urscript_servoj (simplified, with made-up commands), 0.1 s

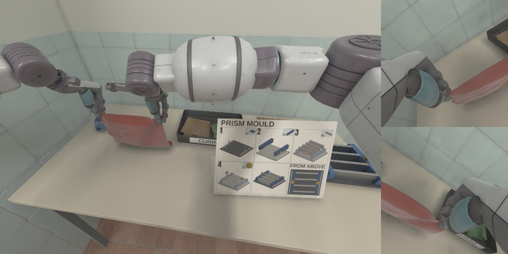R joints 122 13 -94 105 59 -88 95, 677 179 229, 0 1 -100, 100 -2 0, 0, tips 22 53 153, 30 66 156, 6 61 154. L joints 132 80 -104 115 71 -61 40, 679 430 241, 0 0 -100, -100 1 0, 0, tips 20 -53 153, 29 -65 156, 5 -62 154. Torso joints 461. Base. Head 6 40. Camera 210 8 590, 76 7 -64, 10 -100 0
right: servoj([2.1332, 0.2250, -1.6479, 1.8330, 1.0281, -1.5301, 1.6581])
right: rq_move(255)
right: set_thumb([0.022, 0.053, 0.153])
right: set_index([0.030, 0.066, 0.156])
right: set_middle([0.006, 0.061, 0.154])
left: servoj([2.3117, 1.3951, -1.8215, 2.0121, 1.2393, -1.0707, 0.7060])
left: rq_move(255)
left: set_thumb([0.020, -0.053, 0.153])
left: set_index([0.029, -0.065, 0.156])
left: set_middle([0.005, -0.062, 0.154])
set_torso([0.461])
set_base([0.000, 0.000, 0.0000])
set_head([0.0977, 0.6995])

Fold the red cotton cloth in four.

right: servoj([2.1115, 0.2269, -1.6590, 1.8817, 1.0070, -1.5499, 1.7032])
right: set_thumb([0.025, 0.081, 0.141])
right: set_index([0.029, 0.045, 0.147])
right: set_middle([0.007, 0.055, 0.150])
left: servoj([2.2867, 1.4338, -1.8254, 2.0638, 1.2074, -1.0597, 0.7282])
left: set_thumb([0.025, -0.080, 0.141])
left: set_index([0.029, -0.043, 0.146])
left: set_middle([0.007, -0.055, 0.149])
set_base([0.000, 0.000, -0.0001])
